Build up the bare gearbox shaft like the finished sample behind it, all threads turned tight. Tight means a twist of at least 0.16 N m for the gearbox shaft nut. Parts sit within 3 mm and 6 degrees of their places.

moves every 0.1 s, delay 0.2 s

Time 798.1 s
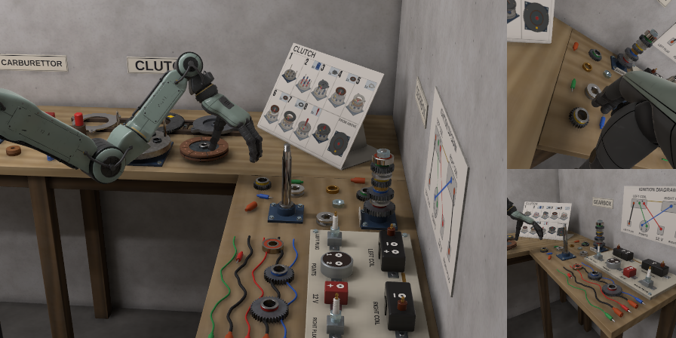C525 R487704711500600500592500460115t519487648i527625649m505626650r484626645e402695673

hold
R500498500
R500494500e500494500
R500488500e500487500
R500482500e500482500
R499478500e501479501
R500473500e502477501
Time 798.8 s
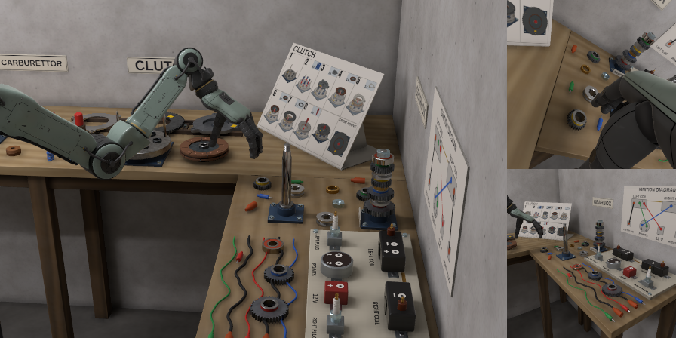C525 R487698711500600500592500460115t519487648i527625649m505626650r484626645e402690674

R500476500e501478501
R500480500e500480500
R499482499e500481500
R500481500e500481500
R500481500e500481500
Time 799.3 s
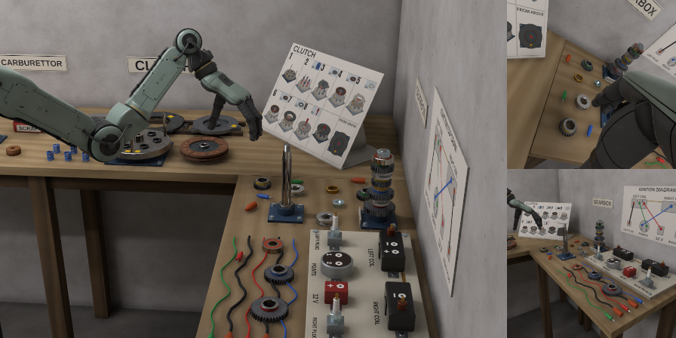C525 R487686711500600500592500461115t519487648i527625649m505626650r484626645e403678674

R500481500e500481500
R500481500e500481500
R500481500e500481500
R500482499e499482499
R500481499e500481499
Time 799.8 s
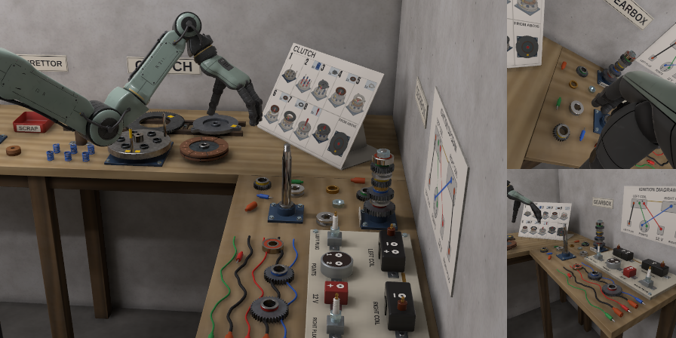C525 R487675711500600500592500461115t519487648i527625649m505626650r484626645e403667674

R500480500e500480500
R499479500e500480500
R499480500e500480500
R500482500e499481500
R500486500e498483499
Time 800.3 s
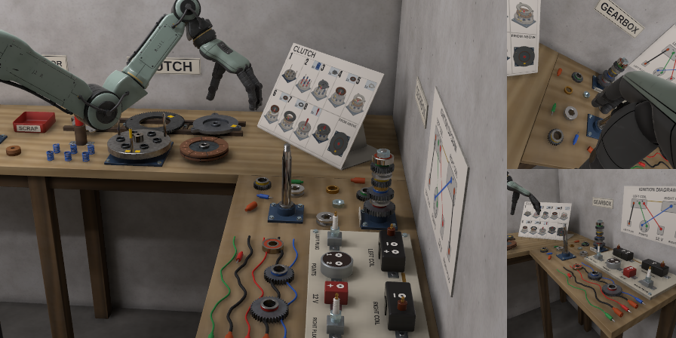C525 R487664711500600500592500461115t519487648i527625649m505626650r484626645e403656674

R500492500e498488498
R500497500
hold
hold
hold
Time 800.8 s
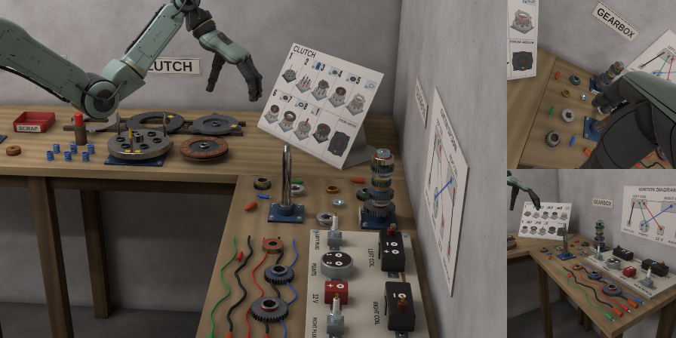C525 R486660711500600500592500460115t519487648i527625649m505626650r484626645e402651673

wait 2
Ri498500500m500489500r500496501
Ri496500500m500459491r500473498
Ri494500499m501436465r501433476
Ri494500499m503445447r502432446
Ri497501500m501472457r503459441
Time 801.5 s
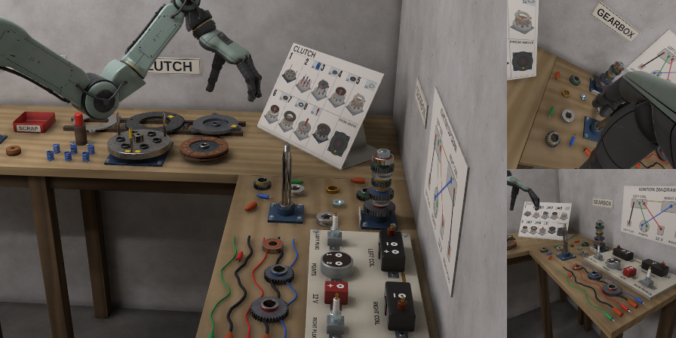C525 R487660711500600500592500460103t519487648i524625649m505595645r484605645e402651673

Ri498501500m501493481r502490461
Rm501498492
Rm500500494
R499500497m500500495
R496503488
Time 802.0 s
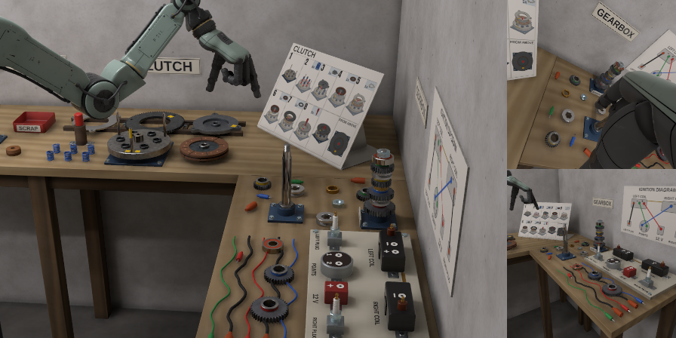C525 R487660711500600500592500460083t519487647i520625648m508553593r487549580e402651673

R492507476t500502501i499493502
R488511464501500500500t500506501i499491501
R485514455501499500500t500509501i500492501
R484516452502499499500t500511501i500496500
R484515453503500499500t500504501
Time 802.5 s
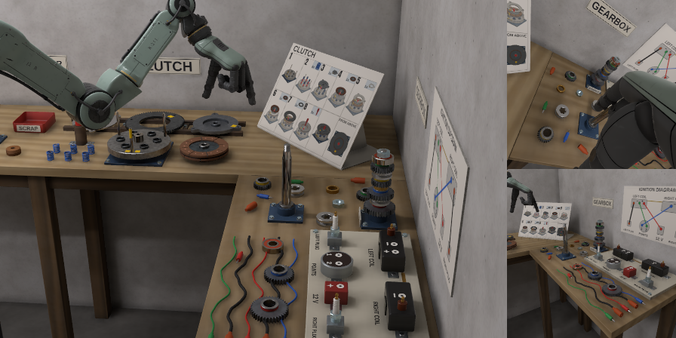C525 R483664699500600501592500461076t520490648i519617650m508553590r487549580e397661663

R484515453503500499500t500509502i501485502m500500498r500500498
R483515453503500499500t500494499i500498500m500499500r500500499
R483514452504500499500t500498498i500501499
R483513452504500498500t500496498m500500501r500500501
R482514452505500498500t500500499
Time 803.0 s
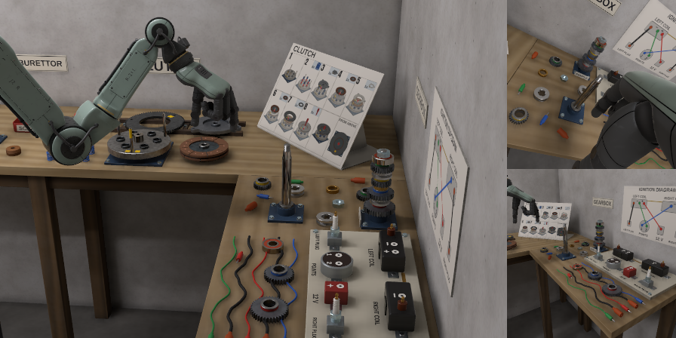C525 R473672672503600508592500462064t520498650i520609651m508552589r487549579e384674645

R482514453505501498500t500503500
R482514453505501498500t500516501i501484501m500500498r500500498
R482514453506501498500t500499500i500501500m500500499r500500499
R483514452506501498500t500498499m500500501r500500501
R483514453506500497500t499496499i499508499m500500501
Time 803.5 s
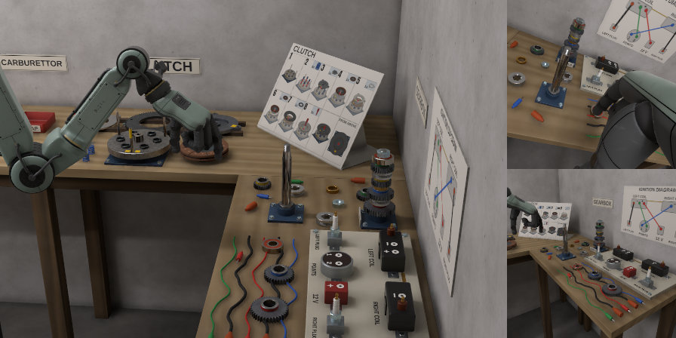C525 R464680646508598518592500461054t520505650i520603651m508552589r487549579e365682629

R483513455505500497500t500500499i500502500r500500501
R484513456505501498500
R485513457504501498500
R485513457504500498500
R484513457504500499500
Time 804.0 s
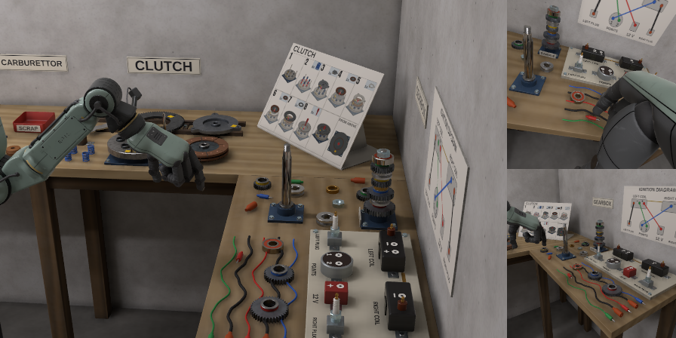C525 R455687621512595529592500461063t520501648i520612650m508552590r487549580e348684624

R484514457503501499500
R484513457502501499500
R483514455502500499500
R483514454
R484513454501501500500
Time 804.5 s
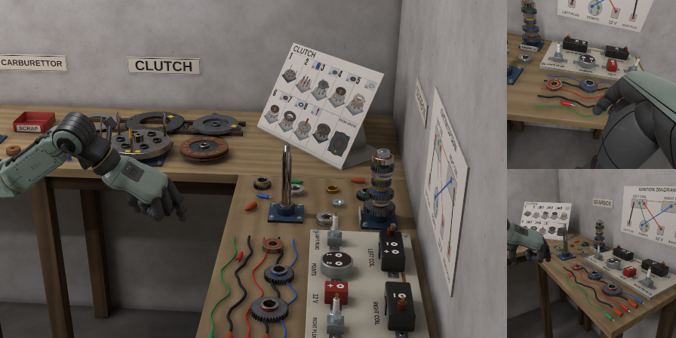C525 R446694597515592536592500461063t520500648i520612650m508552590r487549580e344684625

R486511461
R489508472
R494505484
R498502494
hold
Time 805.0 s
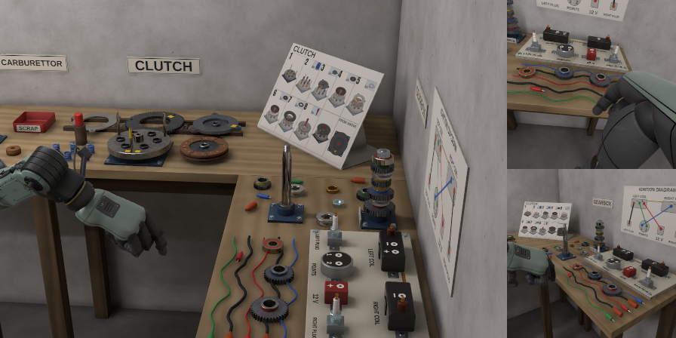C525 R438700576516591538592500460063t520500648i520612650m508552590r487549580e347684622

hold
B501500501
B504500506
B511500516
B519500528
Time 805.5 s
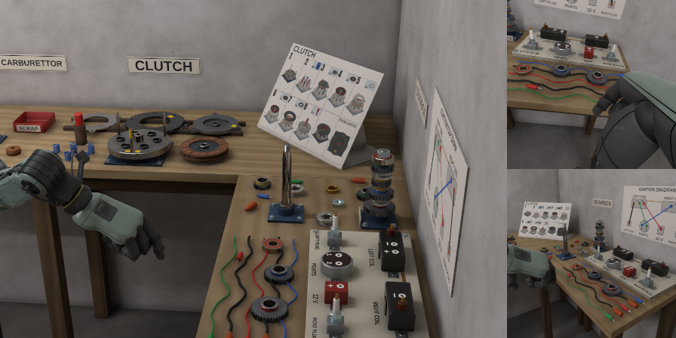C525 R439700576516591537592500460063t520500648i520612650m508552590r487549580e348684621

R503501500 B526501538
B531501546
B536502551
R500500501 B539502557
B542502560
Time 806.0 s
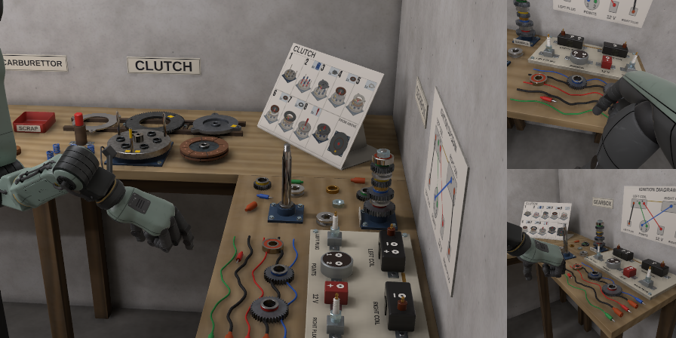C525 R458700587511591539596500473063t520500648i520612650m508552590r487549580e364684620

B542502560
B542502561
B540502558
B537502553
B532502546
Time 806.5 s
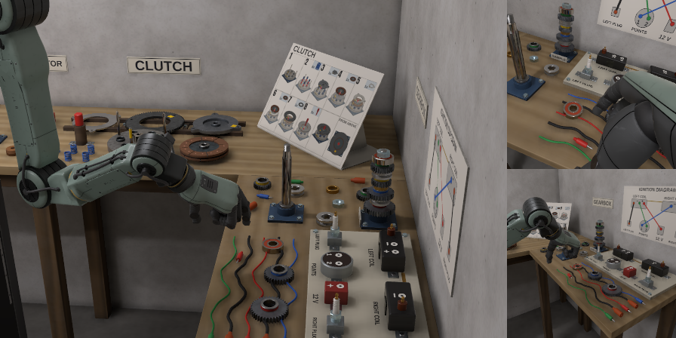C525 R487700612501591541600500496063t520500648i520612650m508552590r487549580e388684623

B526501537
B519501527
B513501518
R498499498 B506501508
hold
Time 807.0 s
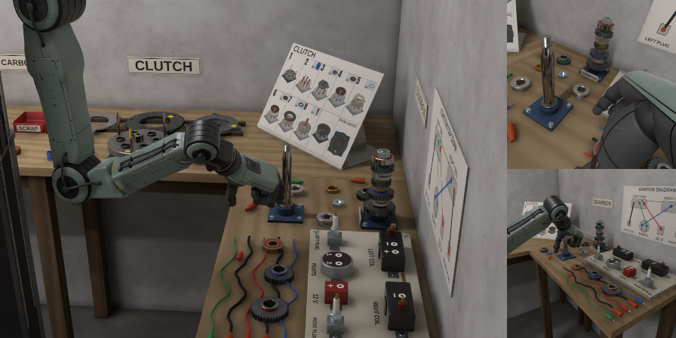C525 R503701632495591540599501511063t520500648i520612650m508552590r487549580e401684626

hold
hold
hold
hold
R501497490 B500500500
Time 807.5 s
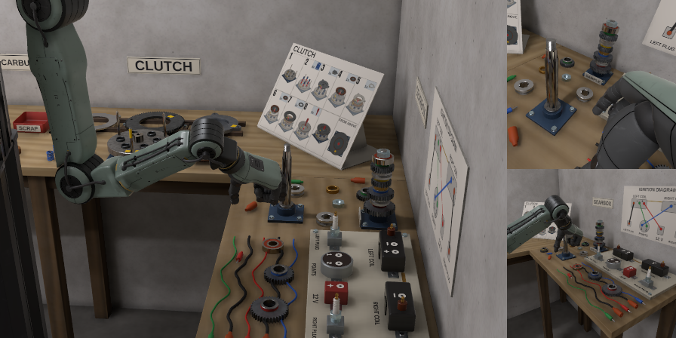C525 R503700632495591540599500512063t520500648i520612650m508552590r487549580e401684627

R501495477
R503500463
R504507453
R504510448
R504511447
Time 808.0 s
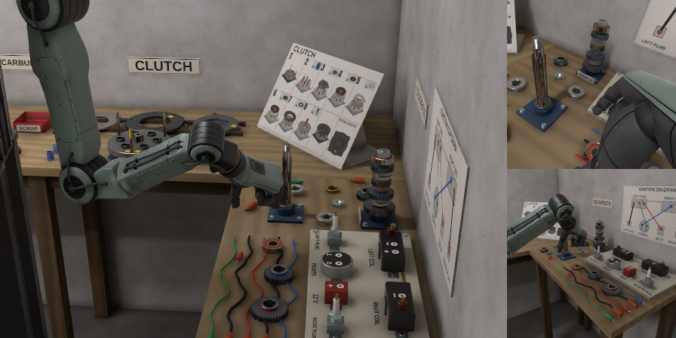C525 R504700620495591541599500512063t520500648i520612650m508552590r487549580e407683623

R504511448
R504511448499501499500
R504511448
R503512449
R503512449
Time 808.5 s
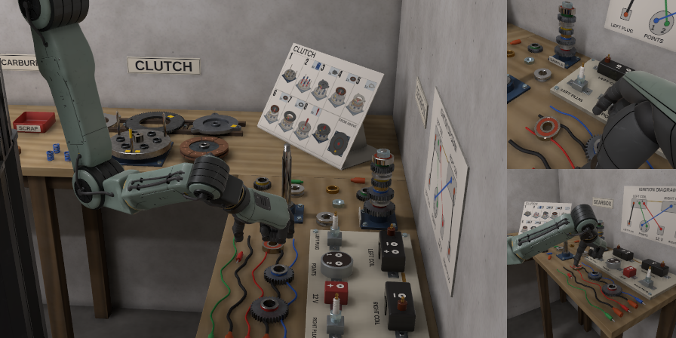C525 R506706591496591541599499511063t520500648i520612650m508552590r487549580e417681611

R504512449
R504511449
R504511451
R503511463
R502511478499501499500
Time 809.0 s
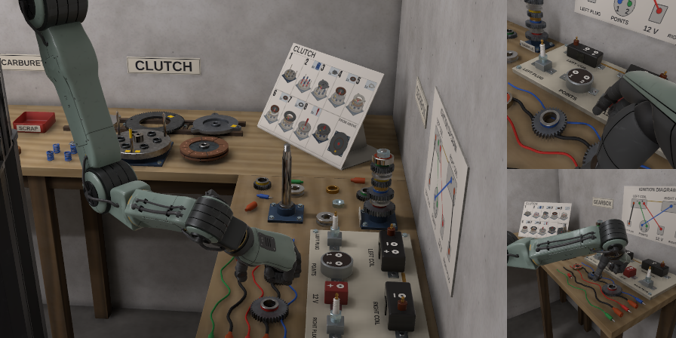C525 R508713562496591541599499511063t520500648i520612650m508552590r487549580e426673593

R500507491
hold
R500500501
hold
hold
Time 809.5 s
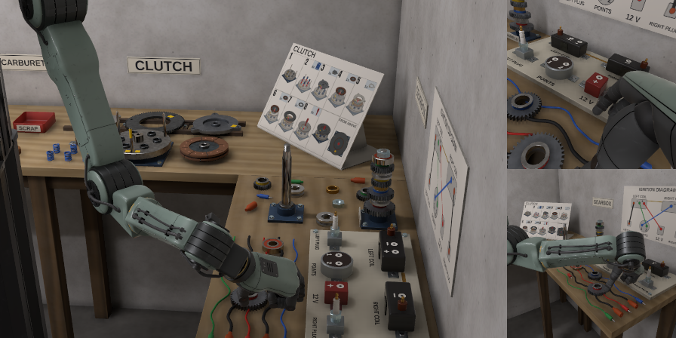C525 R509717554497591541599498510063t520500648i520612650m508552590r487549580e427671590

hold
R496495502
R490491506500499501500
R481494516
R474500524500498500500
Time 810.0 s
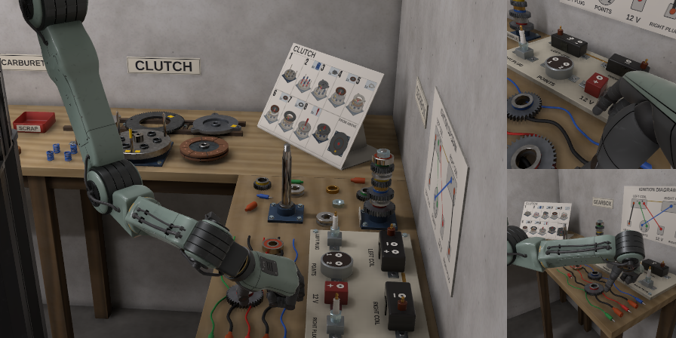C525 R508715554497591540599498510063t520500648i520612650m508552590r487549580e426672591

R478506523
R487507515
R495505507
R499502502
hold
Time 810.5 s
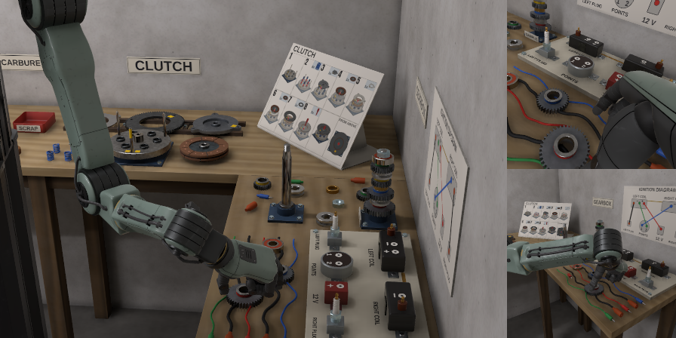C525 R498717564496592540599499512063t520500648i520612650m508552590r487549580e418678600

hold
R495506507t500502501i500499500
R491513513t500504501
R492518514t500509501i500494501m500500498r500500498
R497518511t500501500i500498500m501500500r500499500
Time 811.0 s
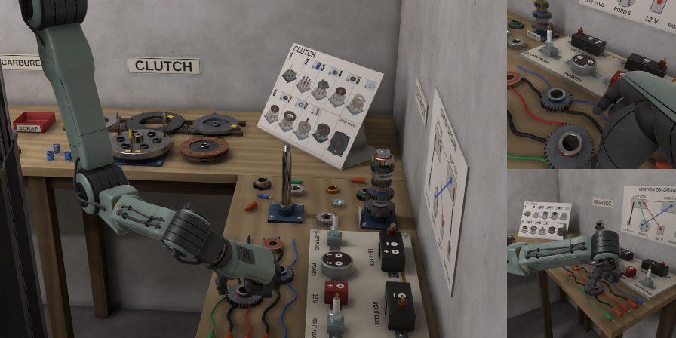C525 R496719566496591540599499513062t520501649i520612650m508552590r487549580e416679603

R499511507t500504500i500495500m500500499r500500499
Rt500496499i500503499m500500501r500500501
Ri500502499
Rt500499500i500500499
Rt499504500i500494500
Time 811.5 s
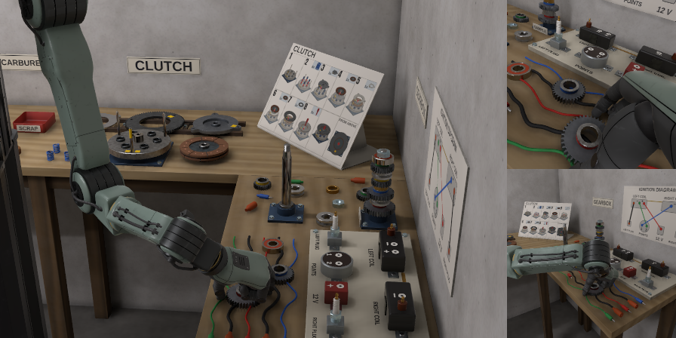C525 R495724570495592540599499513056t520506649i520608650m508552589r487548579e415680606

R499502500t499508500i500491500
Rt500511500
Rt499502500i500497500
Rt499509500i500489500m500500498r500500498
Rt500520499i502479499m500500496r500500496
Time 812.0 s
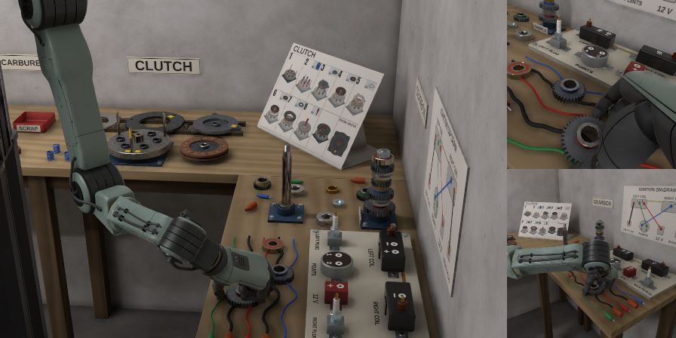C525 R495724570495591540599500513050t521508649i520603650m508552589r487548580e415680605

Rt500529497i502472497
Rt500529497i503475497m500500496r500500496
Rt500533496i503472496m500500496r500500497
Rt500532496m500500496r500500497
Rm500500496r500501497
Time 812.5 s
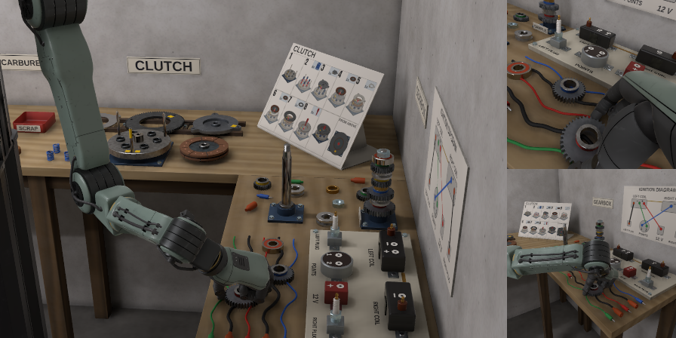C525 R495724570495591540599500513048t521509649i520599650m508553584r487549575e415680605

Rm500500496r500501497
R501500502
R502491505m500501497r500501497
R504481511
R507472522t504532496i503471496m500501498r500501498
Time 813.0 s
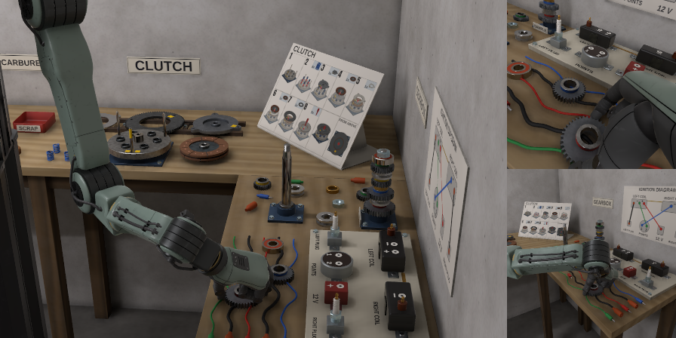C525 R495724570495591540599500513047t519509649i520599650m508553578r487550571e414680606

R509467534r499502498
R511467540
R512470542
R513472542
R513473542
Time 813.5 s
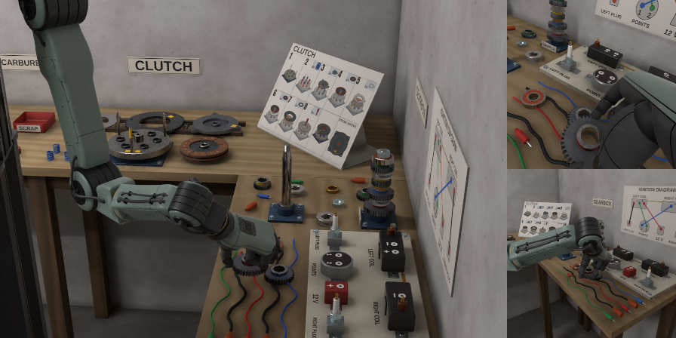C525 R499709587496592540599499513048t519510649i520600650m508554576r486552567e413682614

R513472541
R512471541
R512470541
R512470540
R513469540501499500500t505531496
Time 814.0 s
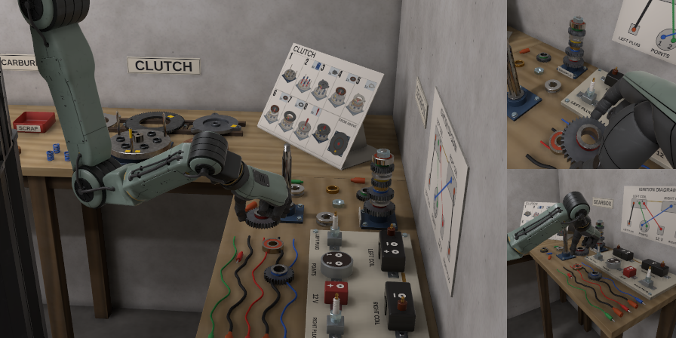C525 R506693610496592540599499513048t519510649i520600650m508554576r486552567e414682618

R513469540
R512471541
R512473543
R513476544
R513479545
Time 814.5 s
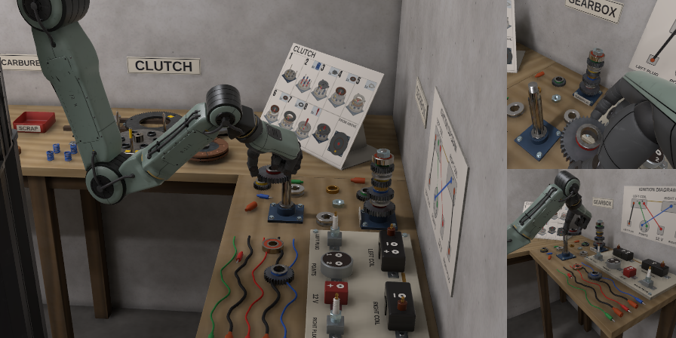C525 R513678633495592540599500513048t521510649i520600650m508554576r486552567e423680621

R513486546
R512493545
R508501534
R505507521
R502506509
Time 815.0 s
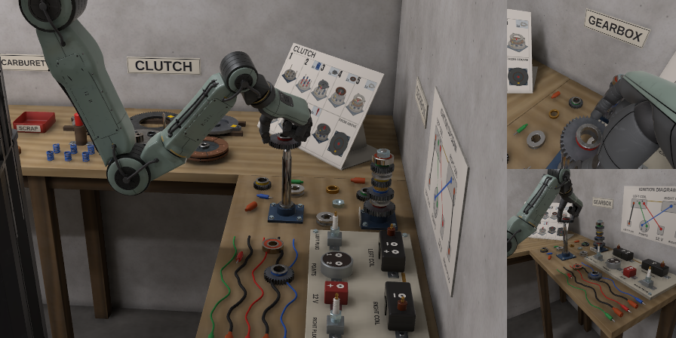C525 R520670658495592540599500514048t521510649i520600650m508554576r486552567e431678628

R500501501
hold
Rt501531496
R499500500
R499505499
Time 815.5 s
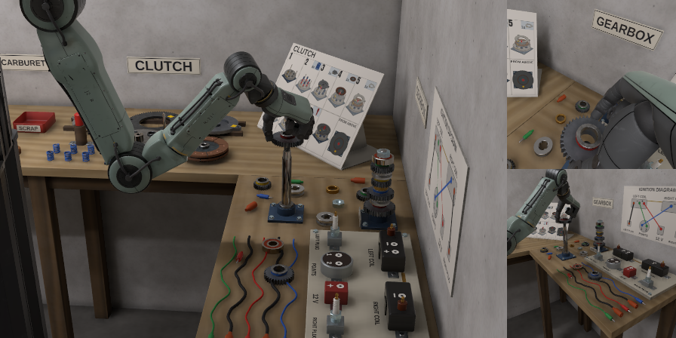C525 R521673662495591540599499513048t521510649i519600650m508554576r486552567e430679629

R498509498500500499500
R498512498
R499513499
R500513500
R500515500
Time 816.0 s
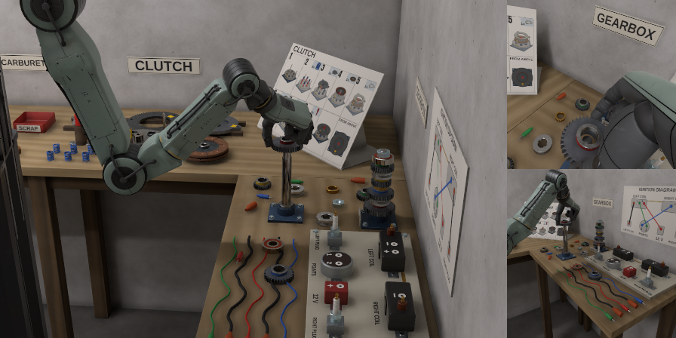C525 R521678662496591540599498513048t520510649i519600650m508554576r486552567e425680629

R500519500
R499524500
R499532500
R500540500
R499543500
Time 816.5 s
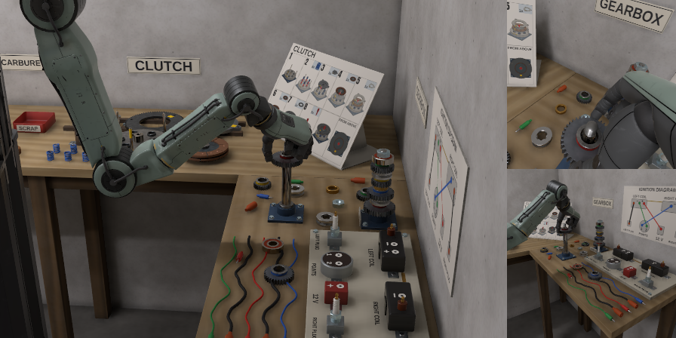C525 R521689662496591540599499514048t520510649i520600650m508554576r486552567e418682629

R499541499
R499534499
R499526499t504531496
R500517500
R500511500t503523498i502477497
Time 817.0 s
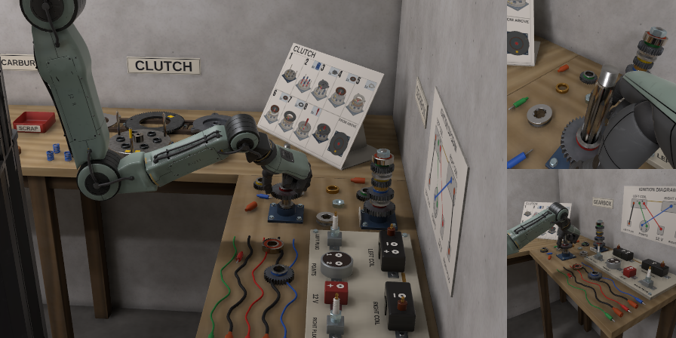C525 R521711662496591541599499514048t520510649i520600650m508554576r486552567e410683628

R500505500t500508500i500492500
Rt499500500i500501500
Rt498500500
Rt499499500i501500500
Ri501500500
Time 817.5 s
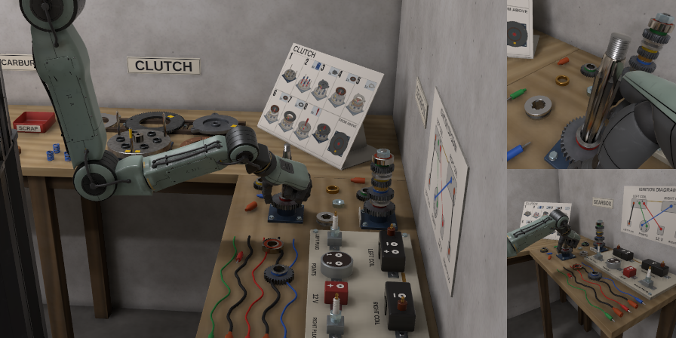C525 R521716662496591540599498513051t520508649i519603650m508554576r486552567e410683628

Rt499497500i500502500
Rt499494500i500506500m500499504r500498504
Rt500495500i500507500m500500507r500499506
Rt500498500i500503500m500500507r501499506
Rt500501500m500500507r501499506
Rm500499506r500499505
Rm500499505r500498505
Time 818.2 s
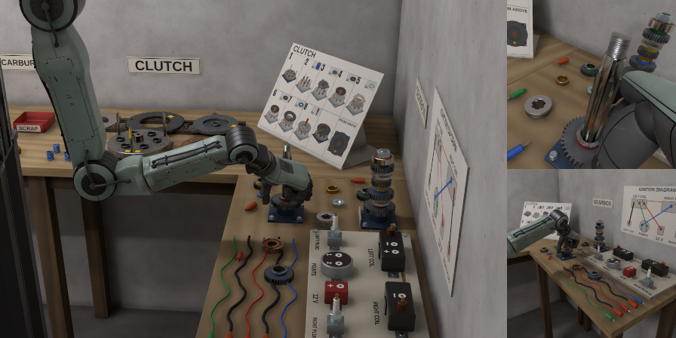C525 R521716662496591540599498513059t520503649i520609650m508553583r486551573e410683628

hold
Rr500499502
R500498499
R500489497500501501500
R500477494500503501500t500502500i500498500
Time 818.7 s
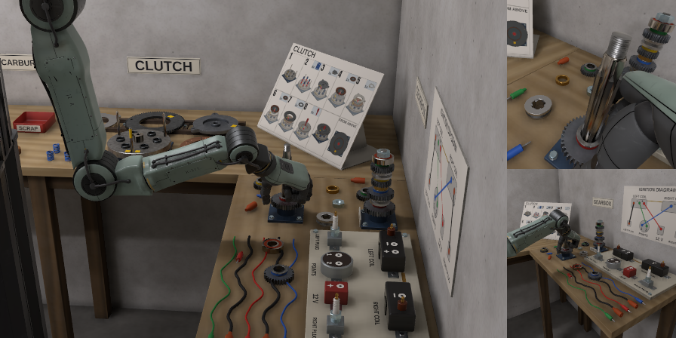C525 R521716662496591540599498513058t519504649i520608650m508552589r486548579e410683628

R500463492500507500500t500505500i500495500
R499453493500511500500t500505500i500495500
R499448496500514500500t500505500i500495500
R500448501500516500500t500504500i500495500
R502454511500517501500t500504500i500495500
